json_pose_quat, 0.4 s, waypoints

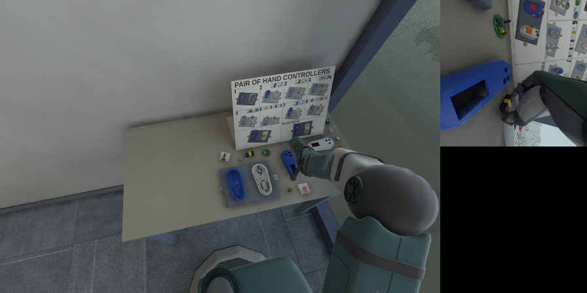R 397 562 20, 64 13 -76, -20 98 0, 25, tips 15 20 124, 15 75 125, 6 44 73. Base. Head 77 60. Camera -45 238 764, 11 48 -87, 98 -22 0
{"arm": {"position": [0.397, 0.562, 0.020], "rotation": [0.346, -0.095, 0.933, 0.035], "gripper": 0.025, "thumb": [0.015, 0.020, 0.124], "index": [0.015, 0.075, 0.125], "middle": [0.006, 0.044, 0.073]}, "base": [0.000, 0.000, 0.000], "head": [1.349, 1.051]}

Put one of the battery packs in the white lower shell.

{"arm": {"position": [0.397, 0.562, 0.018], "rotation": [0.345, -0.095, 0.933, 0.035], "gripper": 0.019, "thumb": [0.015, 0.023, 0.124], "index": [0.015, 0.071, 0.125], "middle": [0.006, 0.043, 0.074]}}
